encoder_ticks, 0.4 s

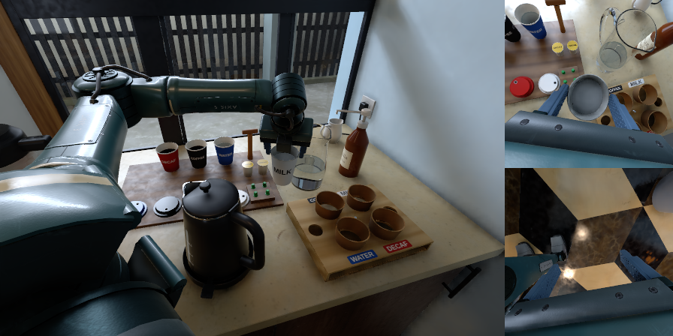R joints 3 36 -87 48 -159 13 -114, 91 -360 488, 0 -1 -100, 2 -100 1, 110. L joints 98 63 -97 108 -115 83 79, 523 360 1091, 42 27 -87, 54 -84 0, 74. Torso joints 479. Base. Head 44 37. Camera 92 61 1422, 58 56 -60, 69 -72 0
2082,2461,1058,2592,234,2199,755,110,3168,2770,943,3272,735,2988,2942,74,479,0,0,2048,2548,2465

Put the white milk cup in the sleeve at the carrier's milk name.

2081,2463,1060,2594,232,2200,756,110,3173,2610,939,3168,753,2986,2962,72,479,0,0,2048,2548,2465
